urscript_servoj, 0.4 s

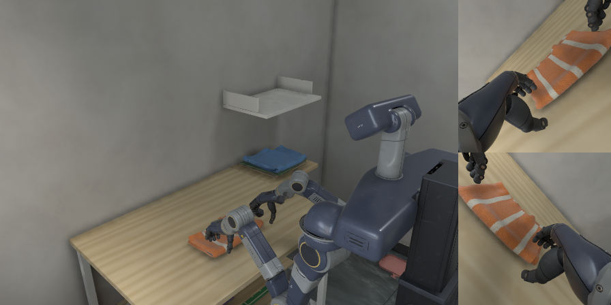R joints 23 34 -44 102 16 -81 13, 546 -93 875, 14 3 -99, 95 29 14, 65, tips 15 7 125, 21 87 125, 4 87 125, -12 87 122, -27 88 110. L joints -8 25 3 106 4 -86 -6, 539 137 874, 13 -3 -99, -97 19 -14, 65, tips 15 -7 124, 21 -87 125, 4 -87 125, -13 -87 121, -28 -89 109. Torso joints 516. Base. Camera -323 919 1735, 66 -64 -39, -70 -71 -3
servoj([0.3937, 0.5910, -0.7633, 1.7853, 0.2829, -1.4099, 0.2252]) # right
rq_move(84) # right
set_thumb([0.015, 0.007, 0.125]) # right
set_index([0.021, 0.087, 0.125]) # right
set_middle([0.004, 0.087, 0.125]) # right
set_ring([-0.012, 0.087, 0.122]) # right
set_little([-0.027, 0.088, 0.110]) # right
servoj([-0.1395, 0.4311, 0.0583, 1.8459, 0.0627, -1.4957, -0.0978]) # left
rq_move(82) # left
set_thumb([0.015, -0.007, 0.124]) # left
set_index([0.021, -0.087, 0.125]) # left
set_middle([0.004, -0.087, 0.125]) # left
set_ring([-0.013, -0.087, 0.121]) # left
set_little([-0.028, -0.089, 0.109]) # left
set_torso([0.516])
set_base([0.000, 0.000, 0.0000])

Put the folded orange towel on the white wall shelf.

servoj([0.3354, 0.6974, -0.7618, 1.5908, 0.3520, -1.4699, 0.2611]) # right
set_little([-0.027, 0.090, 0.109]) # right
servoj([-0.1177, 0.5341, 0.0560, 1.6446, 0.0716, -1.5649, -0.1423]) # left
set_middle([0.004, -0.086, 0.125]) # left
set_base([0.000, 0.000, 0.0001])
